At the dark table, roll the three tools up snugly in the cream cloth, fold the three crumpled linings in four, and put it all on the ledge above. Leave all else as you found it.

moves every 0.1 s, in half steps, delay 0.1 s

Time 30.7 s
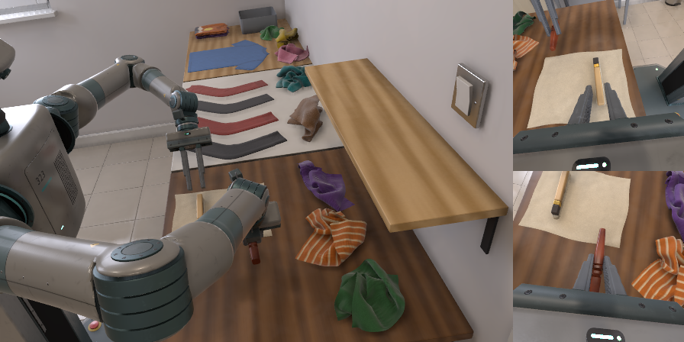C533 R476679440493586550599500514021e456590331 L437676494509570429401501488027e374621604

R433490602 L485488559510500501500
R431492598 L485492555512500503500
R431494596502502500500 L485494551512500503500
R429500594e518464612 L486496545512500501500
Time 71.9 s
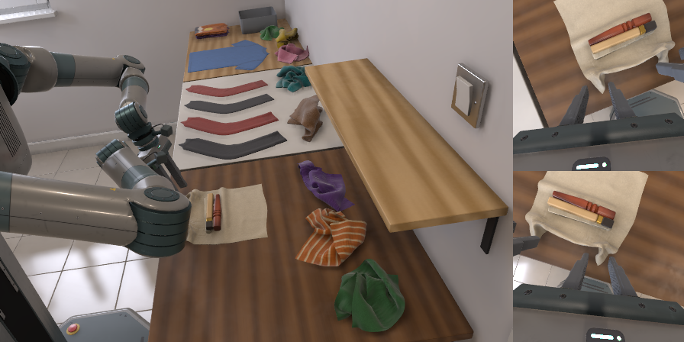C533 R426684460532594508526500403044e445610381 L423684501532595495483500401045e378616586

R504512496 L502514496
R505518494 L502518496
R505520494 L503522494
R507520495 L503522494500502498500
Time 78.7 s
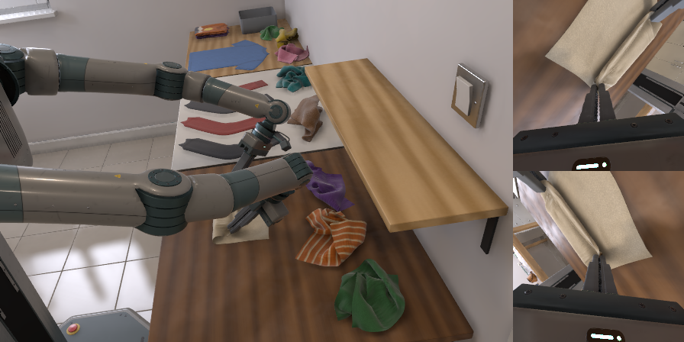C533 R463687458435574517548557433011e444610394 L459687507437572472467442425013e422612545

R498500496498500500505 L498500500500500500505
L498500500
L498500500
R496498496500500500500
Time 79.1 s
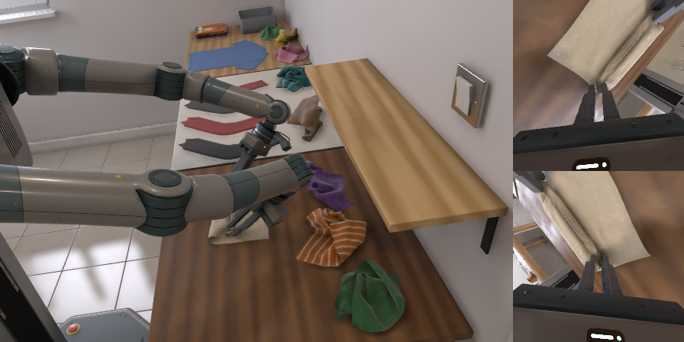C533 R463687457435574516548556433013e444610395 L459687507437572472468442425014e422612545

hold
hold
R496498498
hold
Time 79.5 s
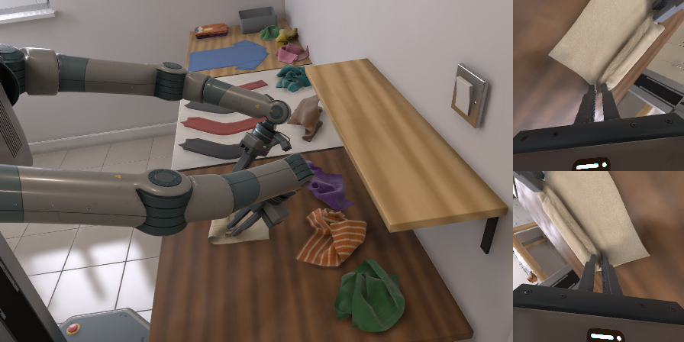C533 R463687457435574516547556432013e444610395 L459687507437572472468442425014e422612544

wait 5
R494498497
hold
hold
hold
R502496496500500496500 L502496500500502496500
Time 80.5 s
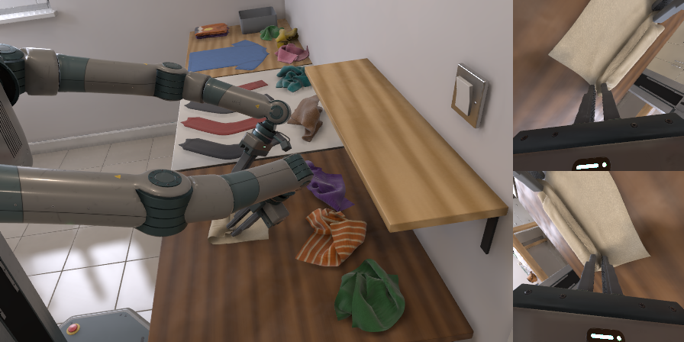C533 R463687457435574516548556433013e444610394 L459687507437572472468442425014e422612544

R509496495503500490503 L508496501501502490503
R519494494504500482500 L518496504502502482500
R527494492504500476503 L526494504502500476500
R535494493505500468500 L532494507503500468500
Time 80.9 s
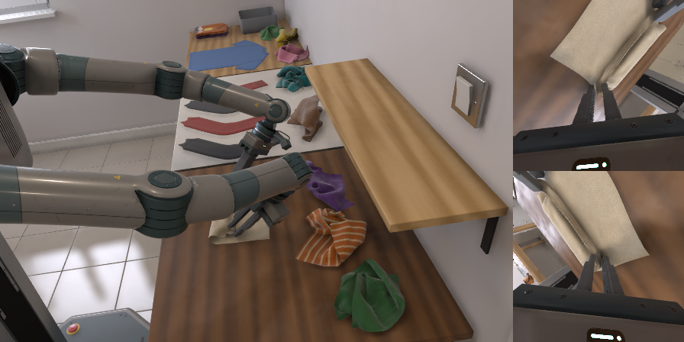C533 R465687457438577517550555433016e445609391 L460687508440575473464444425017e421611546

R539494493505500464500 L535494507501502464503
R535492495507492465500 L534492507497508466500
R528492497511484471500 L530492503495518469500
R524492496512474477500 L526492500492528475500
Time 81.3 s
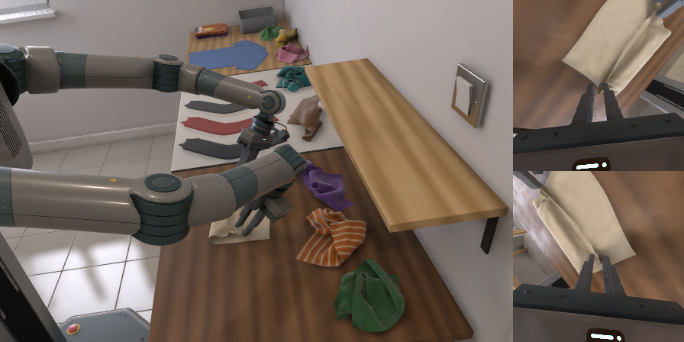C533 R471687456453586518560546435019e447604382 L466687509454585474454452426020e418608553

R522492496512466483500 L524494500492534481500
R520492498511462487500 L522494500491538483500
R518492498511460487500 L522494500491538485500
R516492497511460487500 L520492500491540485500
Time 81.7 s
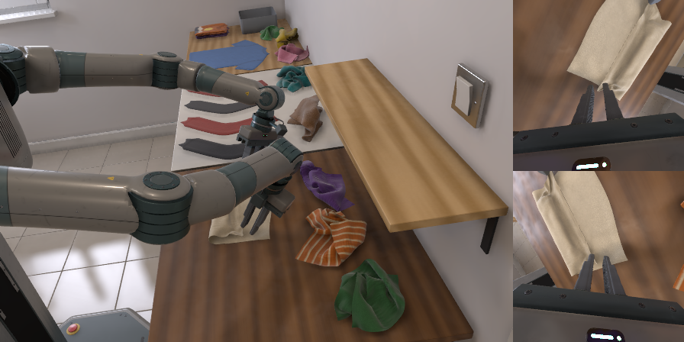C533 R475686455460590517575543449019e447602382 L470686510460589477436455437020e419607554

R514492495511460487503 L520492500491540485503
R514494495511460487500 L518492500491540485500
R514494497511462487500 L518492500491540485500
R514494497511462487500 L518492500491538485500
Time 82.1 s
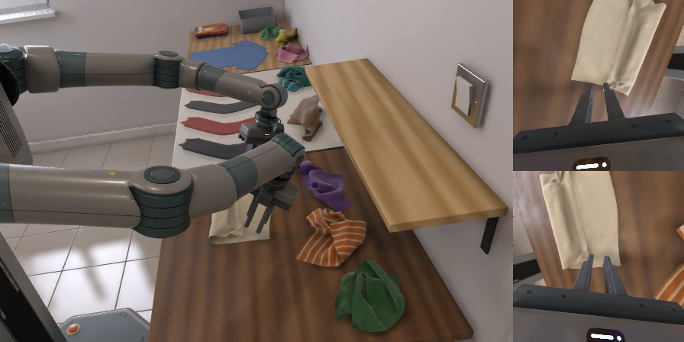C533 R478685455463592514587540471022e448601384 L474685510463591481420459456023e420606552

R514492497511460487500 L516492499491538485500
R514492497511460487500 L516492497489540485500
R512492497511460487500 L514494497491540485500
R510494497511460487500 L514494497491540485500
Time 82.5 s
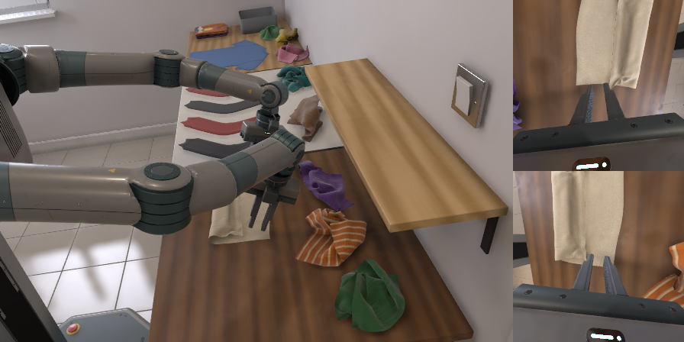C533 R481684455467594512594534493022e448600385 L477684510467593484410464477023e421604551

R510494497511460487500 L512494497491540485500
R508494497511460487500 L512492497491540485500
R508494497511462487500 L512492499489538485500
R508494499511462487500 L510492497489538485500
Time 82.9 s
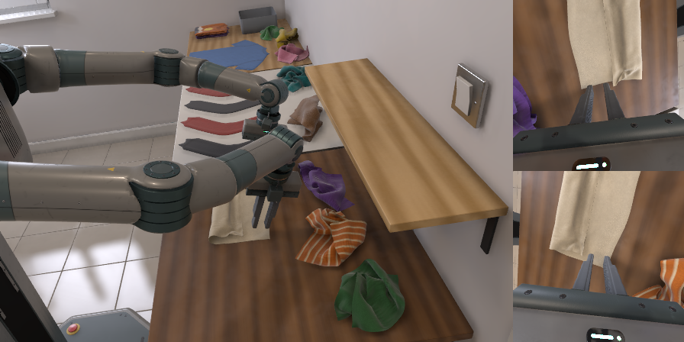C533 R483683455471595511595527517022e448599384 L480684510471595486404471501023e421604551

R508492499511462487503 L508494497489540485500
R506492499511460487500 L509494495491540485500
R506492497511460487500 L509494495491540485500
R504494498511460487500 L507492495491540485500
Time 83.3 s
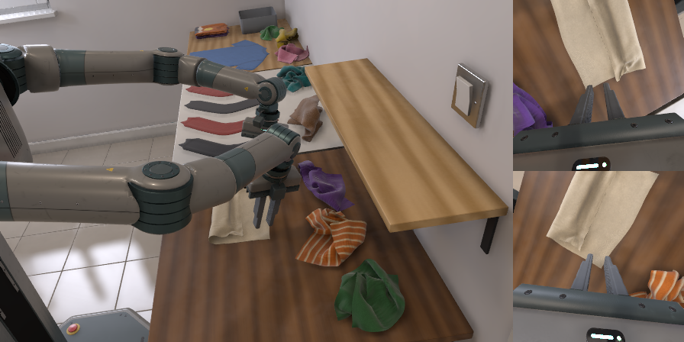C533 R484683455476596511590518539025e448598383 L482683510476596486405480523023e420603553

R504494498511460487500 L505492494491538485503
R502494498511460487500 L505492494491538485500
R500492498511462487500e503494490 L503494494491538485500
R500494498509466489500 L503494494491536485500
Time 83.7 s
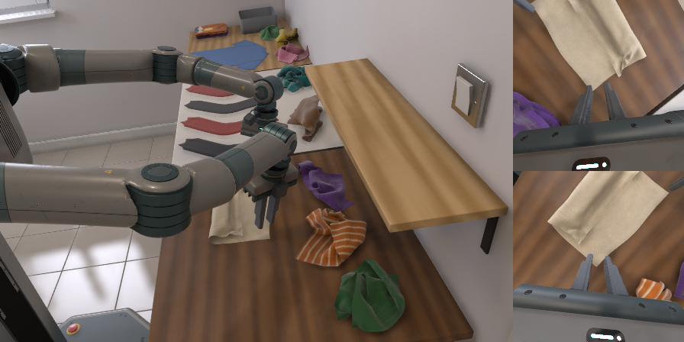C533 R485682455480597512580509560025e448598380 L483682509481597486411489545026e419603555

R500494498509470491500 L501494494493532487500
R498496498507476493500 L499494494495524491500
R498496498505482494500 L499496494497518494500
hold
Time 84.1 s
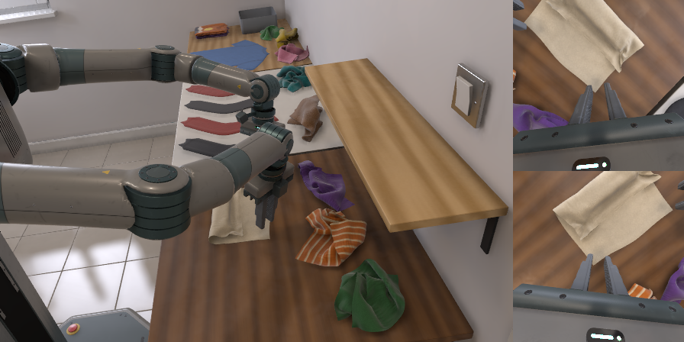C533 R486681455483598513568502573025e449597378 L484681508486598485421498561026e418603557

hold
hold
hold
R496502498498500496500 L498502498502500498500
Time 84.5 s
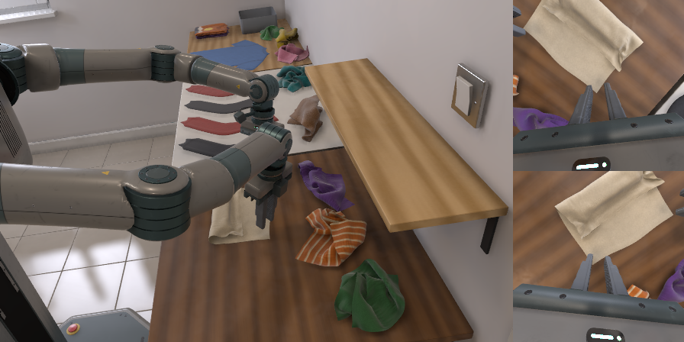C533 R486681455484598513565500576025e449597377 L484681508487598485424500564026e418603557

R496506496497500494503 L498506498505502494500
R494512495493502489500 L498512496509502491500
R495518493489504487500 L498518496513502487503
R493526493485506483500 L501524494517502485500
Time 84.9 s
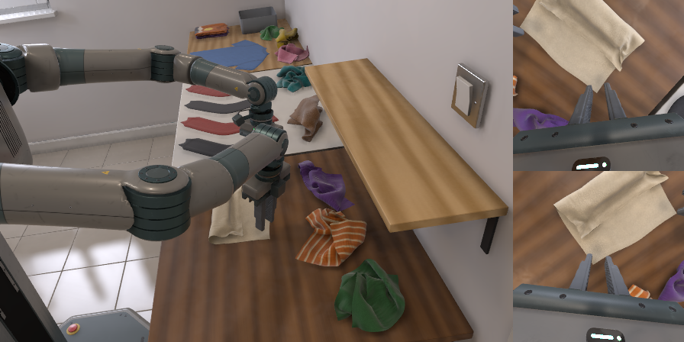C533 R485683455488599511565500576028e449596377 L484683508490599488424500565027e417603558

R493530493482506480500 L503528492520504482500
R493530493482506478500 L503528492520504482500
R495526493484506480500 L503526494518504484500
R494520495487506485500 L500520496515502487500e507504489
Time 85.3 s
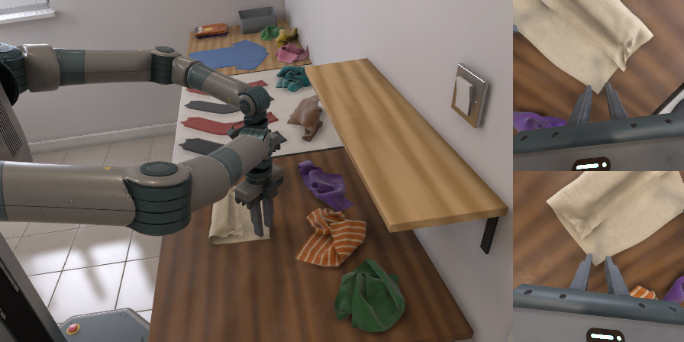C533 R485688454499600501568500574028e449596379 L484688507499600499425500566029e417604557

R496514496491504489500 L500514496511502489500e507502491
R496508496493502493500 Le507498493
hold
hold
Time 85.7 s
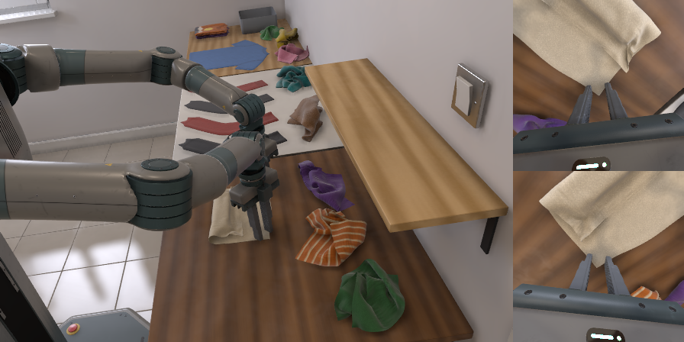C533 R484690453505600496569500572028e449596381 L485690507505600504426500567029e417604557

hold
hold
R498500498 L498500498
R498504498 L498504498
R498506498 L498506498
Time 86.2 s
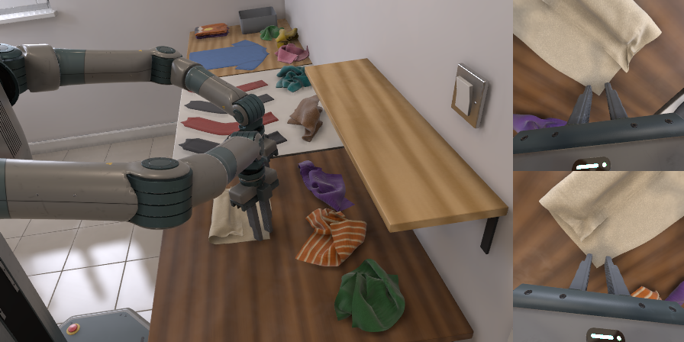C533 R484690453505600495569500572028e449596382 L485690507505600504426501567029e418604557

R498508498500500500497 L498506498500500500497
L498506498500500500506
R498506500500500500495 L498506496500500500504
R498506502
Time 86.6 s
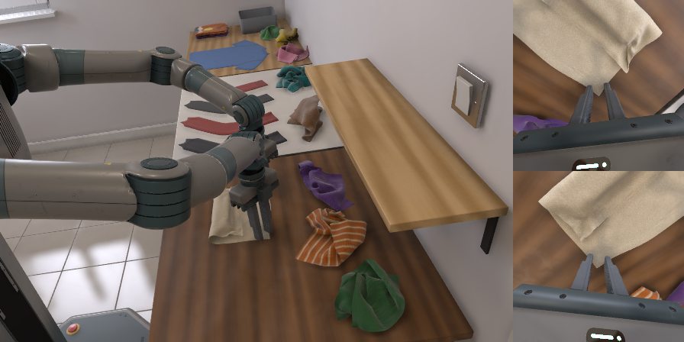C533 R484691453505600495569500572021e449596382 L485691506505600504426501567020e418604556

R496506502500500500496 L499506494500500500496
R496506504 L497504494
R496506502502500500495 L497504494500500500496
R496504504 L497504494
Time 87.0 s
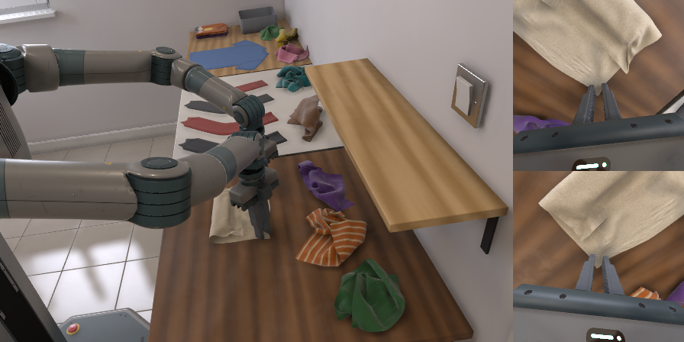C533 R484691454505600495569500572012e449596383 L485691506505600504426501567013e418604556

R496504502500500500497 L497504494500500500496
R496506504 L497504492
R496506504500500500497 L497504494500500500497
L497504494
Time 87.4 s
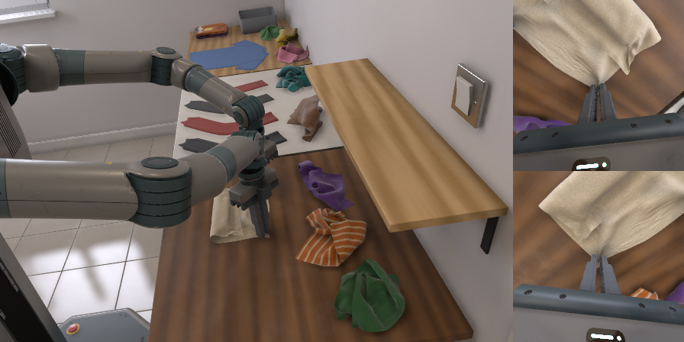C533 R484691454505600495569500572003e449596383 L485691505505600504426501567000e418604556

R496506502500500500495 L497504494
R496506502
R496506502 L497504492
R496506502
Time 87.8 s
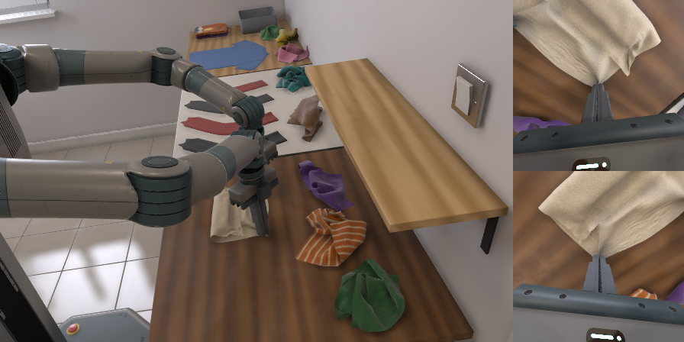C533 R484691455505600495569500572002e449596384 L485691505505600504426501567000e418604556

hold
L498506498
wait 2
L498496498
L496492498500500500512
L496488496
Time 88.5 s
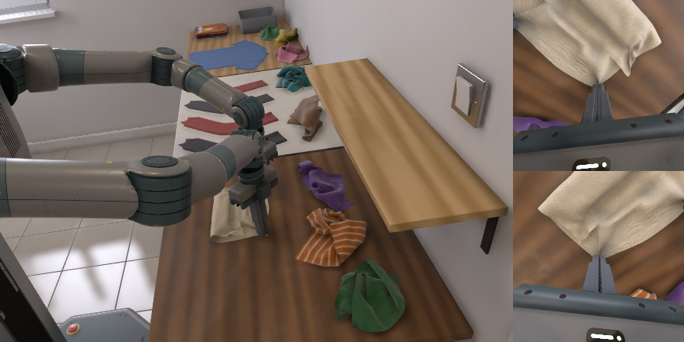C533 R484691455505600495569500572002e449596384 L485691504505600504426501567000e418604555

L496482496498500502519
L495482493495500506500
L493484493495498508507
L493490493495498508500
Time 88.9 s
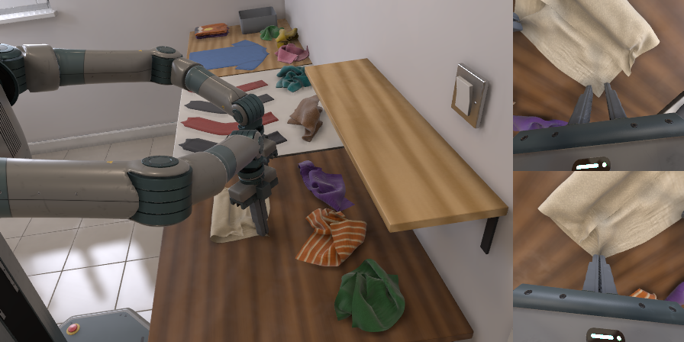C533 R484691455505600495569500572002e449596384 L484689504504600503426500567027e418603556

L495492493495500506500
L496496496
hold
hold
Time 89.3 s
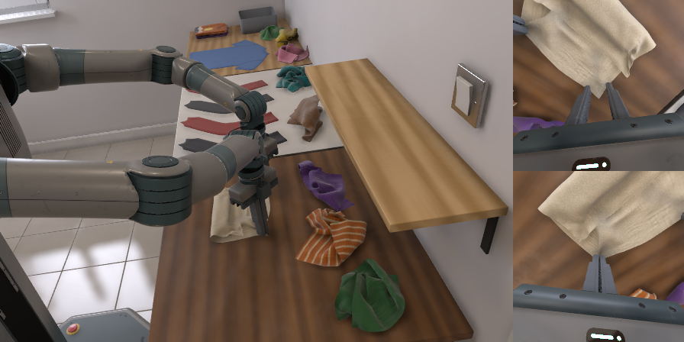C533 R484691455505600495569500572002e449596384 L483688503500600501426499567034e419603555

L498498498
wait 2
L500502498498498502500
L500506498496498504500
L500508498494500503500
L500508498494500503500
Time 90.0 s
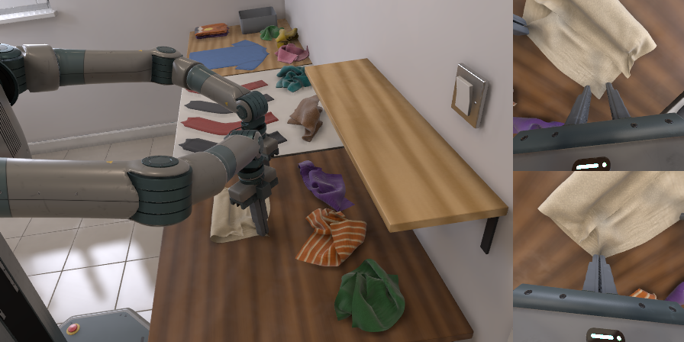C533 R484691455505600495569500572002e449596384 L483688503499600499425500567034e419604555

L500510500494500503500
L500510500493500505500
hold
hold
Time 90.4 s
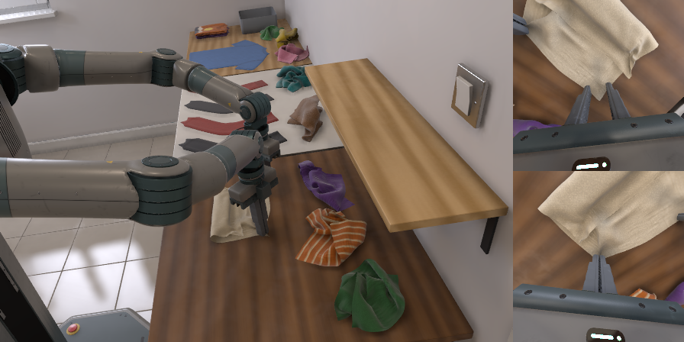C533 R484691455505600495569500572002e449596384 L484690503496600495426500567034e418605555

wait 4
L500498500
hold
hold
L500500498
L500502498
L498504498
L498506500
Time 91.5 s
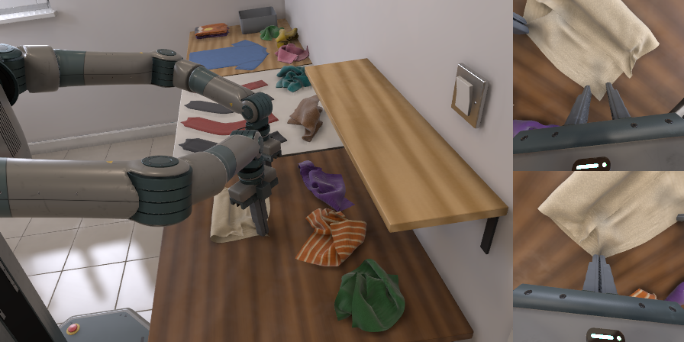C533 R484691455505600495569500572002e449596384 L484691503495600495426500567034e419605554

L498508498500500500495
hold
L498506498
hold
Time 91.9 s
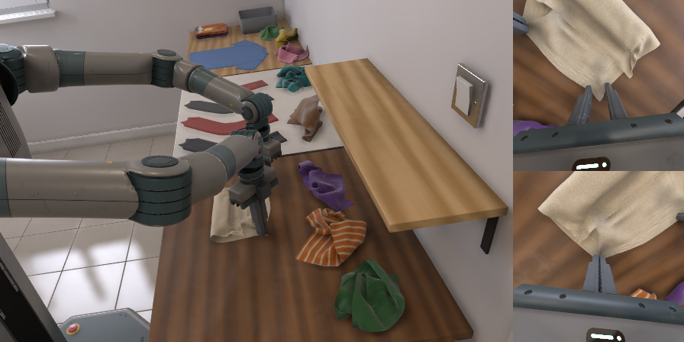C533 R484691455505600495569500572002e449596384 L484691503496600495426500567029e419606554

L496504498500500500496
L496504496
hold
hold
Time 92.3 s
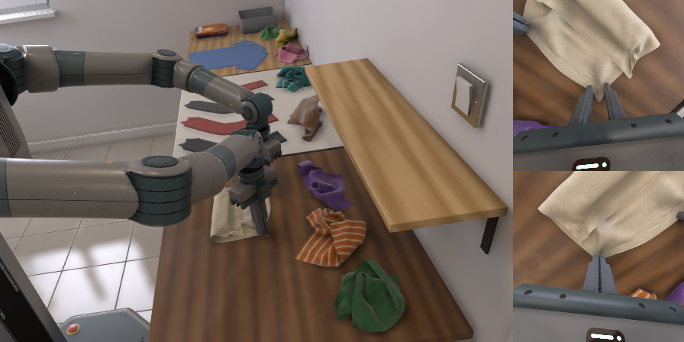C533 R484691455505600495569500572002e449596384 L484691503496600495426500567025e419606554

L496506496500500500496
L496504496
hold
hold
L498504496500500502495
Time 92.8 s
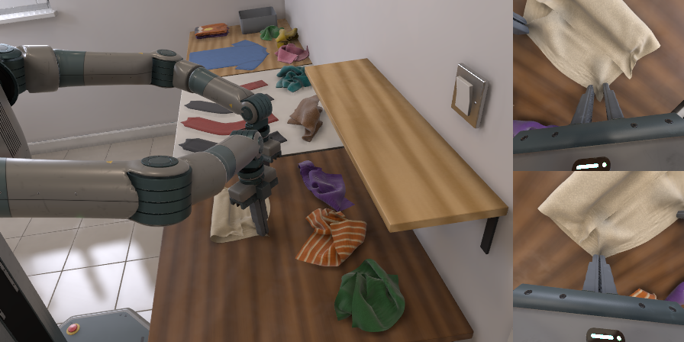C533 R484691455505600495569500572002e449596384 L484691502496600495426500567021e419606554

hold
L498504496
hold
L496504496498500500496
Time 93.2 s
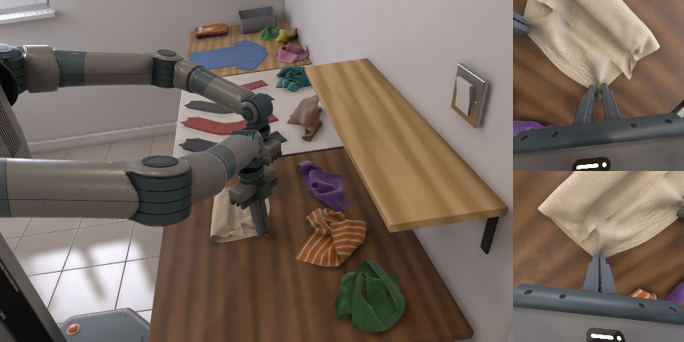C533 R484691455505600495569500572002e449596384 L484691502495600495425500567016e419606554

hold
L496504496
L496506496500500500500
L496504496500500500497
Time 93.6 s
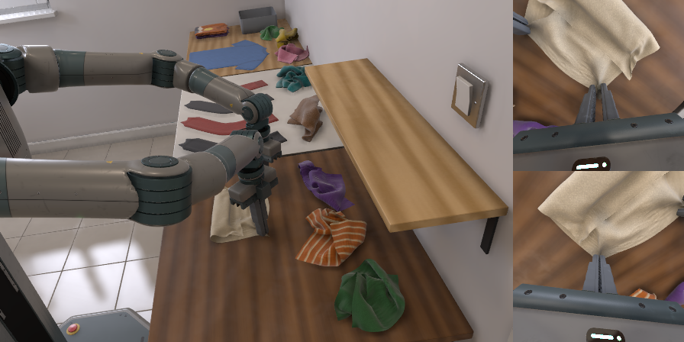C533 R484691455505600495569500572002e449596384 L484691502496600494425500567012e419606554

L497504494500500500505
L496504496500500500490
hold
L498506498500500500505
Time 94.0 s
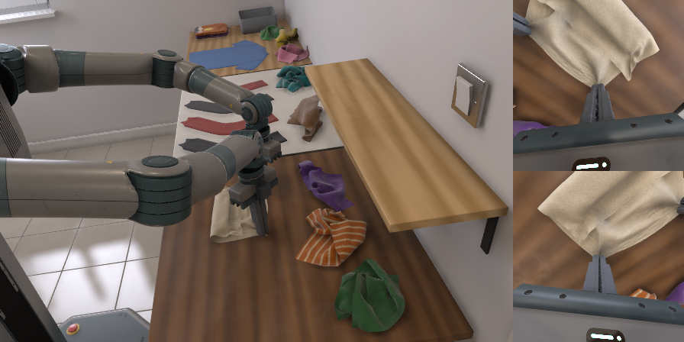C533 R484691455505600495569500572002e449596384 L484691502496600495425501567002e419606554

L498504496
L498504496500500500495
L497504494
hold
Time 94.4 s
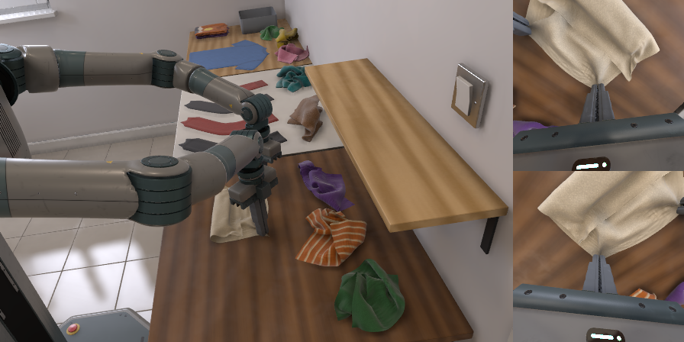C533 R484691455505600495569500572002e449596384 L484691501496600495425501567002e419606554

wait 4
L498506498
hold
hold
hold
R496500500504500500500 L496500498498500500500
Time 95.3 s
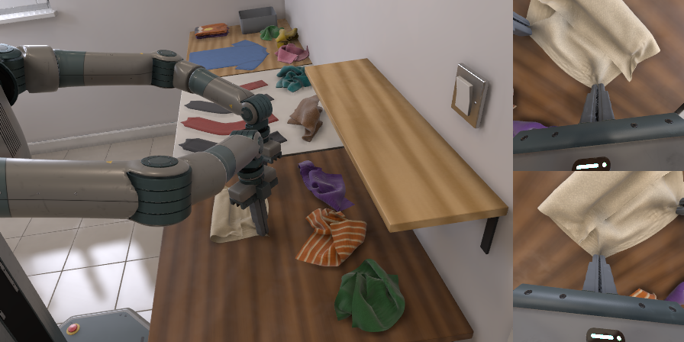C533 R484691455505600495569500572002e449596384 L484691501496600495425501566002e419606553

R496496500508500501500 L496496498496498500500
R494488499512500501500 L494486499492496497500
R492478499516500503500 L492476499490494497500
R486468499522500504500 L486466501488492495500
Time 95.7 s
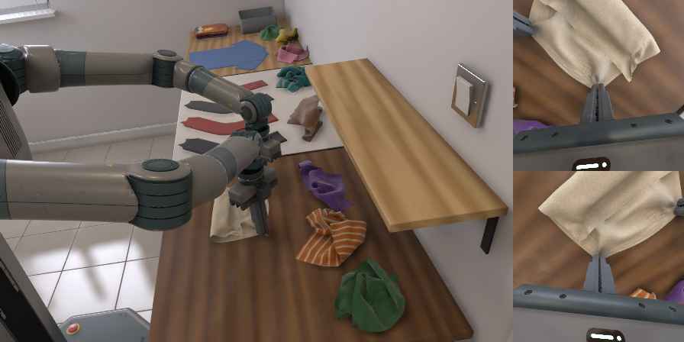C533 R483690455505600499569497572002e449596382 L484690501497600492424503565002e418606555

R484462499524500504500 L482462502487492493500
R478462500528500504500 L478460502485490493500
R476462502528500504500 L474460504483490492500
R470464501522500498500 L468462503487492489500
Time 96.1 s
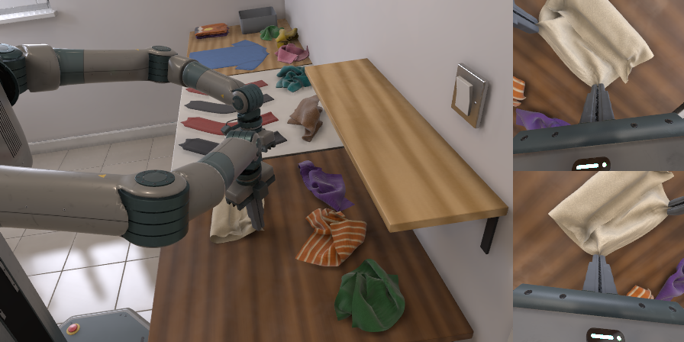C533 R481684456503599513569489571002e449595372 L481684502501599485422510561002e414604562

R464464503517500491500 L461462505491494485500
R451464504512498483500 L451462504496496480500
R442464503508498477500 L441462505498498476500
R434468502504500474500 L433466504500500474500
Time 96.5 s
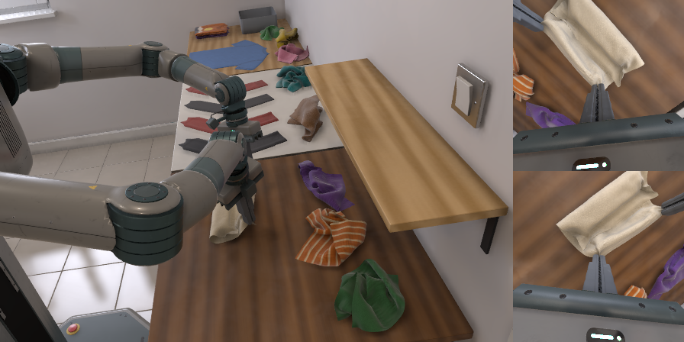C533 R476680456506598521568480570002e448594362 L476679503509598480421519558002e406603571

R430474502503500472500 L429472504501500472500
R430484502502500474500 L430484502503500472500
R432494502503500472500 L430494502503500472500
R432504502503500472500 L432504500503502472500
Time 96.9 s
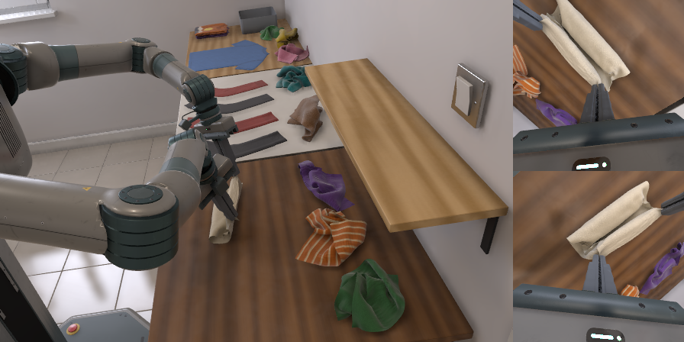C533 R465675457521595523564469570002e448592358 L465675504524595481424531558002e394602581

R432512502503500472500 L434510500502502474500
R438516500502500476500 L438516498502500476500
R446516501502500480500 L446518499502500478500
R458516500501500484500 L456518498502500482500
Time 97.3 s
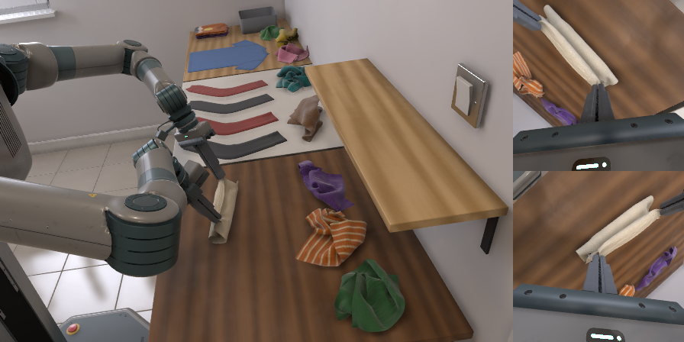C533 R454677457537590524558457569002e447597360 L453677504540590482431542559002e384605587

R468514499501500488500 L468514499501500488500
R478510500501500492500 L480508498499500492500
hold
hold
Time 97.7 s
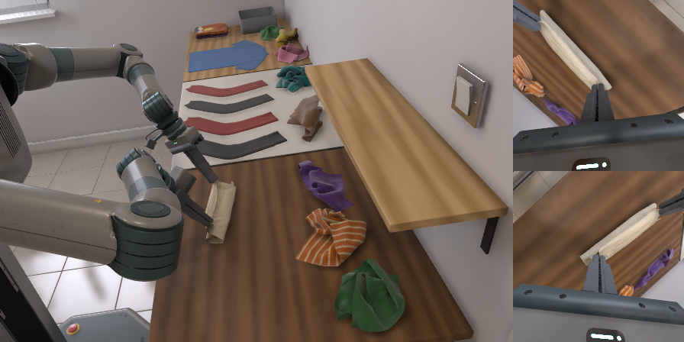C533 R449680457543587525555453569002e446602362 L449679504546587483434547559002e378608589

hold
L498498498
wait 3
R500498498 L498498496
hold
hold
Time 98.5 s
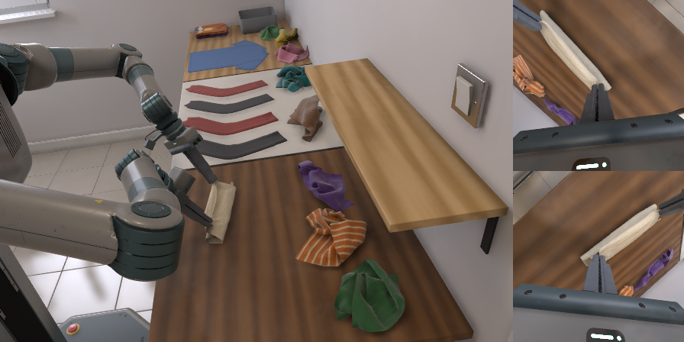C533 R448680458543587525555453569002e446603363 L448679504546587482434547559002e377608589

R500498498
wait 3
R494498497502500498500e500498500 L494498497
R490498497 L490498499
R482498498 L484498499502500498500
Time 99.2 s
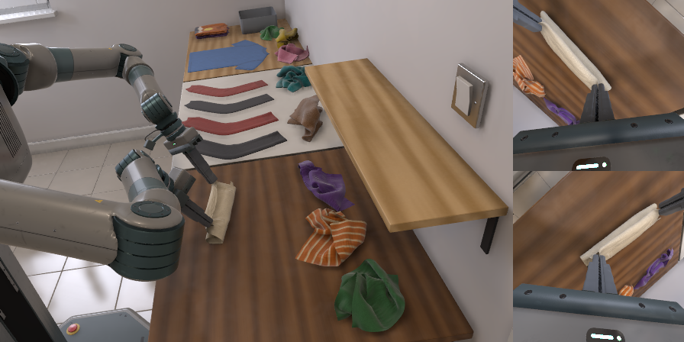C533 R449680457543587525555453569002e446603362 L448679504546587482434547559002e377608589

R476500498500500498500 L478498500
R472500497500500496500 L472500497500500496500
R468502497 L470500499500500496500
R466502497500500496500 L468502499501500494500
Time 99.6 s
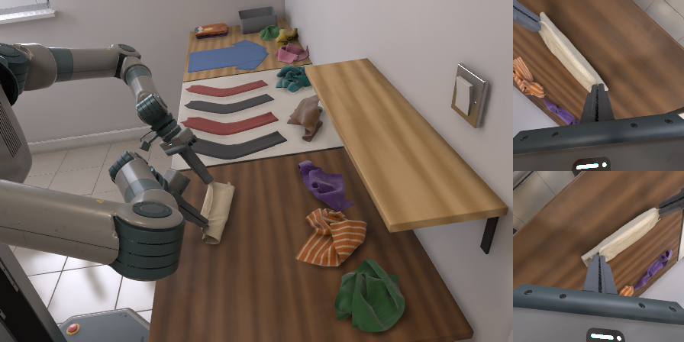C533 R445680457544586525554452569002e446604363 L445679504547586483435547559002e376608590

R466502497500500496500 L468502499
R466504499500500496500 L468504499500500496500
R468506499 L468506497
R470510499 L470512497e490504501
